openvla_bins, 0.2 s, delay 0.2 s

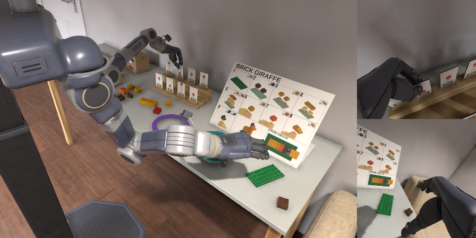R 184 107 736, 40 56 72, 89 -43 -16, 96, tips 15 -12 123, 21 106 124, 4 106 125, -13 107 122, -28 104 102. L 4 -289 1388, 34 86 38, -64 51 -58, 0, tips 15 -39 124, 24 -51 126, 6 -52 124, -10 -41 57, -21 -40 52. Camera 710, 1 -82 -58

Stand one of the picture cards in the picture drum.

128 128 128 128 128 128 255 128 128 128 128 128 128 128 128 128 128 128 128 128 128 128 129 103 110 128 128 128 0 128 128 128 128 128 128 128 128 128 128 127 127 128 127 128
